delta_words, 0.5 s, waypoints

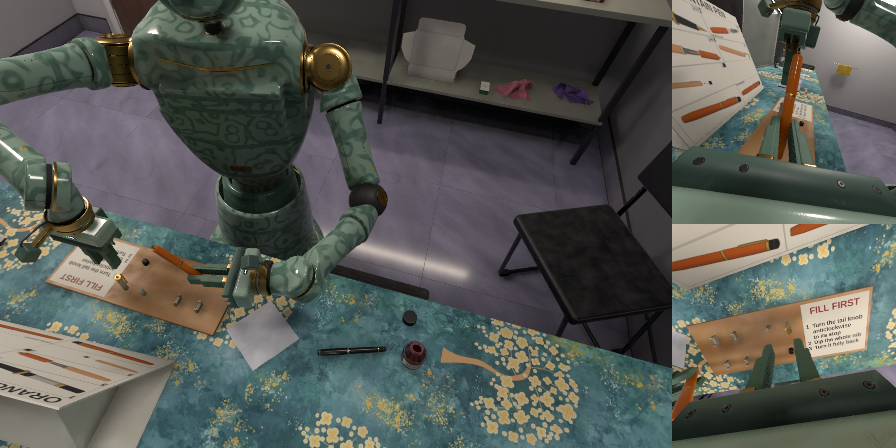R -431 673 427, 1 100 0, -96 1 27, 28. L -258 698 411, -99 9 9, 10 2 100, 13. Base. Camera 1563, 2 79 61, 100 -3 0

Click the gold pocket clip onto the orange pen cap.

R left 8 down 66 away 3 tipaway 0 L right 0 tipaway 0 close 12 B500500500
